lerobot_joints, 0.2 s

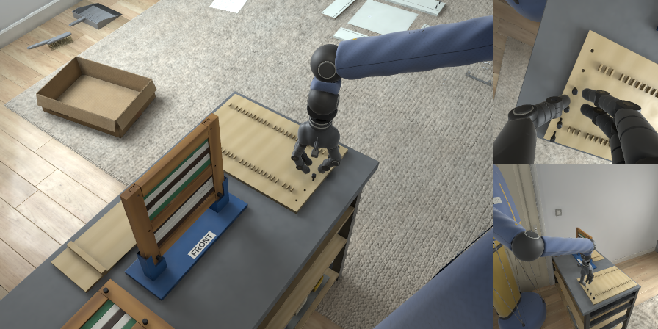R joints 68 27 -98 81 -69 -18 90, 783 -123 69, 3 -1 -100, 62 79 1, 19, tips 0 -21 177, 15 20 178, -15 20 178. Torso joints 920. Base. Camera -31 377 1189, 61 -22 -76, -37 -93 -2
{"j1.pos": 68.5, "j2.pos": 26.6, "j3.pos": -97.6, "j4.pos": 80.7, "j5.pos": -69.0, "j6.pos": -18.3, "j7.pos": 90.5, "grip.pos": 12, "thumb_x.pos": 0.0, "thumb_y.pos": -21.3, "thumb_z.pos": 176.7, "index_x.pos": 15.2, "index_y.pos": 19.7, "index_z.pos": 178.0, "middle_x.pos": -15.2, "middle_y.pos": 19.8, "middle_z.pos": 178.1, "t1.pos": 920.0, "forward.pos": 0.0, "left.pos": 0.0, "turn_left.pos": 0.0}

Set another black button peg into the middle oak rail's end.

{"j1.pos": 67.3, "j2.pos": 26.2, "j3.pos": -97.9, "j4.pos": 79.2, "j5.pos": -67.6, "j6.pos": -18.8, "j7.pos": 89.2, "grip.pos": 12, "thumb_x.pos": 0.0, "thumb_y.pos": -21.9, "thumb_z.pos": 177.1, "index_x.pos": 15.2, "index_y.pos": 19.8, "index_z.pos": 177.9, "middle_x.pos": -15.2, "middle_y.pos": 19.8, "middle_z.pos": 178.1, "t1.pos": 920.2, "forward.pos": 0.0, "left.pos": -0.1, "turn_left.pos": 0.0}
